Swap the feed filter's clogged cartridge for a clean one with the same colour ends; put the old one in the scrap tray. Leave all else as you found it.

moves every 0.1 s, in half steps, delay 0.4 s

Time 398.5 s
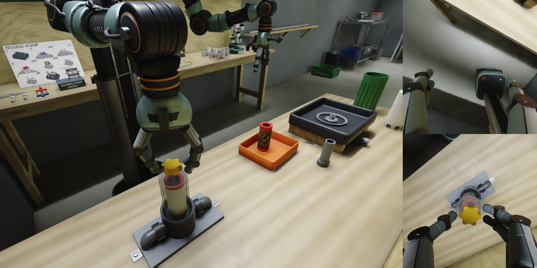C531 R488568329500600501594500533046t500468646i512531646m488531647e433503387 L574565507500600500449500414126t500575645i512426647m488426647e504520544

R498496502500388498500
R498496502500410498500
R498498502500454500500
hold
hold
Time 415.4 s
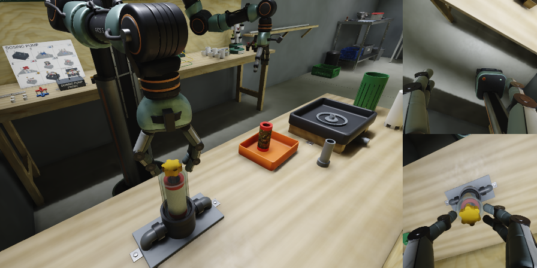C531 R488568329500600500586500551047t500468646i512532647m488531647e433503387 L574565507500600500449500414126t500575645i512426647m488426647e504520544

R498496502500432498500
R496498502500474500500
R498496502
hold
hold
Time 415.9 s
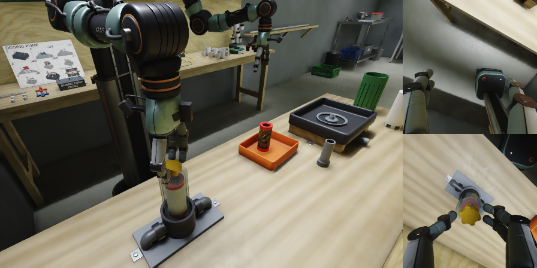C531 R488568329500600500514500599047t500468646i512532647m488531647e433503387 L574565507500600500449500414126t500575645i512426647m488426647e504520544

hold
Rt500505500i500494500m500494500
hold
Rt500505500i500494499m500494500
Rt500505500i500494499m500494500
Rt500505500i500494500m500494500
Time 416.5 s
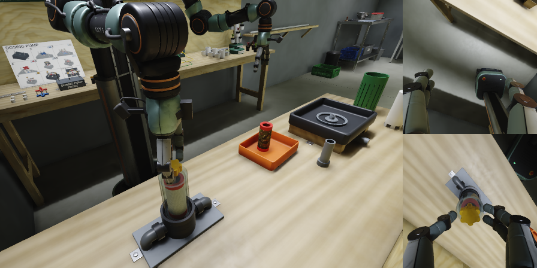C531 R488568329500600500502500600047t500468646i512532647m488531647e433503387 L574565507500600500449500414126t500575645i512426647m488426647e504520544

Rt500505500i500495500m500494500
R498498502t500505500i500501500m500500499
Rt500508498i500494498m500493498
Rt500515494i500488496m500487495
Rt500521491i500482494m500481494
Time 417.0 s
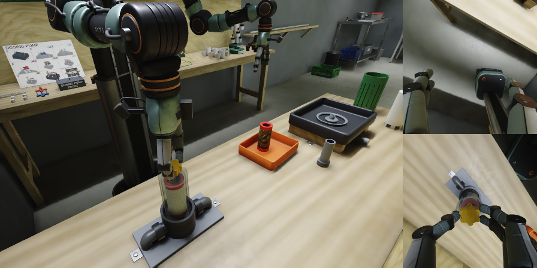C531 R488568329500600500502500600031t500476646i512523647m488523647e433503387 L574565507500600500449500414126t500575645i512426647m488426647e504520544

R498498502500524500500
R498498502500566500500i500482494m500481494
R498496502498600500500t500520492
R498496502498612500500
R498498502500614500500
R498498502500614500500
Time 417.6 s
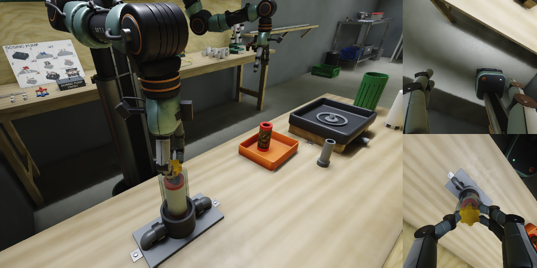C531 R488568329500600501522500598027t500478645i512522646m488522647e433503387 L574565507500600500449500414126t500575645i512426647m488426647e504520544

R498498502500616500500
R498498502500616500500
R498498502500616500500
R498498502500614500500
R498498502500614500500
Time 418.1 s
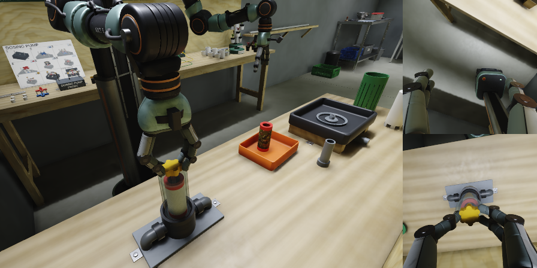C531 R488568329500600500594500535027t500478645i512522646m488522647e433503387 L574565507500600500449500414126t500575645i512426647m488426647e504520544

R498498502500614500500
R498498502500616500500
R498498502500616500500
R498498502500616500500
R498498502500614500500
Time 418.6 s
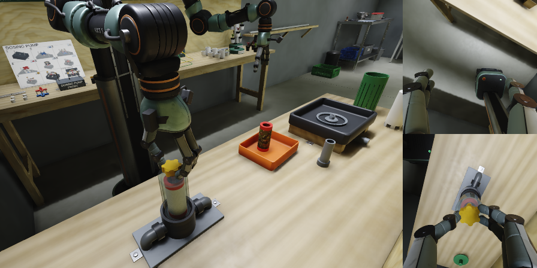C531 R488568329500600501580500439027t500478645i512522646m488522647e433503387 L574565507500600500449500414126t500575645i512426647m488426647e504520544

R498498502500612500500
R498498502500614500500
R498498502500614500500
R498498502500616500500
R498498502500614500500
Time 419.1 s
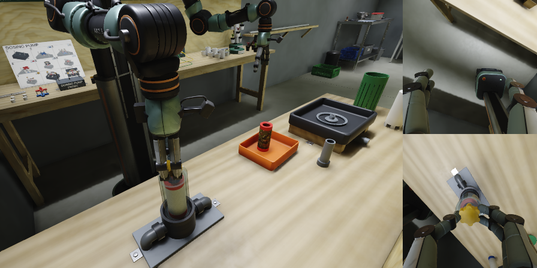C531 R488569329501600500491500400027t500478645i512522646m488522647e433503387 L574565507500600500449500414126t500575645i512426647m488426647e504520544

R498498502500614500500
R498498502500614500500
R498498502500612500500
R498498502500614500500
R498498502500614500500
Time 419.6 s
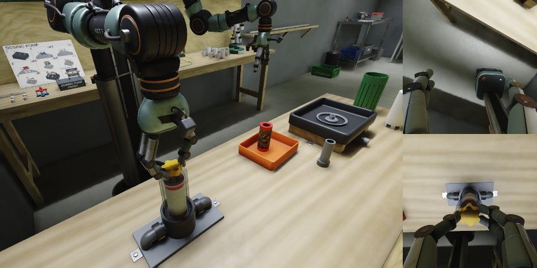C531 R488569329500600500416500446027t500478645i512522646m488522647e433503387 L574565507500600500449500414126t500575645i512426647m488426647e504520544

R498498502500590500500
R498498502500548500500
hold
hold
hold
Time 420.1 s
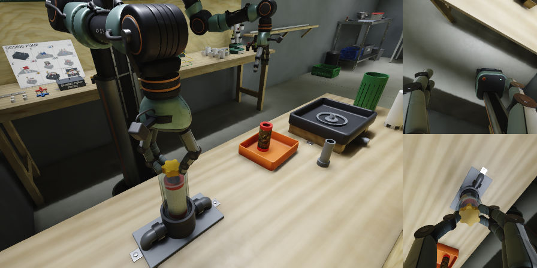C531 R488569329500600500411500546027t500478645i512522646m488522647e433503387 L574565507500600500449500414126t500575645i512426647m488426647e504520544

Rt500511497i500491498m500491498
Rt500499500i500499500m500499500
Rt500498500i500501500m500501500
Rt500498500i500503500m500503500
Rt500497500i500504500m500504500
Rt500493500i500508500m500508500
Rt500492500
R498496502t500495500
hold
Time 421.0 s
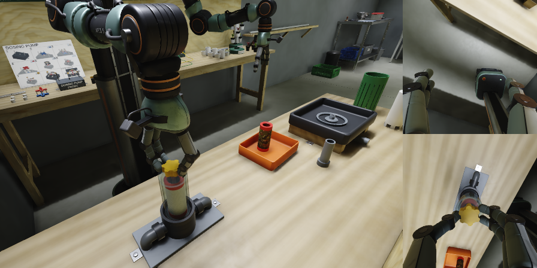C531 R488569329499600500414500552033t500475646i512524647m488525647e433503387 L574565507500600500449500414126t500575645i512426647m488426647e504520544

hold
R498498502500476498500
R498498502500432498500
R498498502500400500500
R498496502500386500500
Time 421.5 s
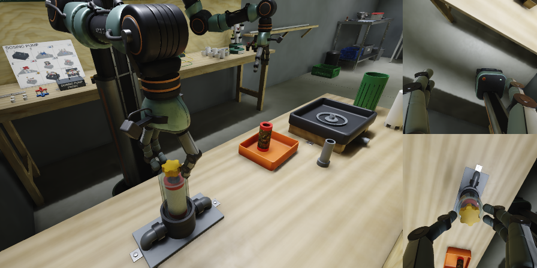C531 R488569329499600500414500552047t500468646i512532647m488532647e433503387 L574565507500600500449500414126t500575645i512426647m488426647e504520544

R498496502500386500500
R498498502500388500500
R498498502500388500500
R498498502500388500500
R498496502500386498500
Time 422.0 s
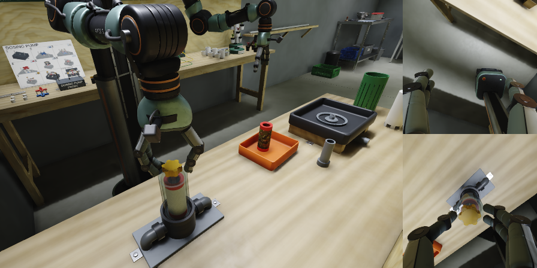C531 R488569329500600500401500484047t500468646i512532647m488532647e433503387 L574565507500600500449500414126t500575645i512426647m488426647e504520544

R498496502500384498500
R498498502500386500500
R498498502500386500500
R498498502500386500500
R498498502500388500500
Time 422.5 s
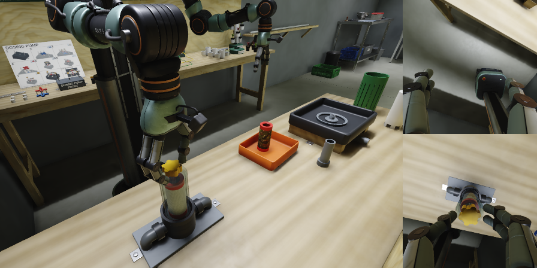C531 R488569329500600500460500408047t500468646i512532647m488532647e433503387 L574565507500600500449500414126t500575645i512426647m488426647e504520544

R498498502500386500500
R498496502500386500500
R498498502500386500500
R498498502500386500500
R498498502500386498500
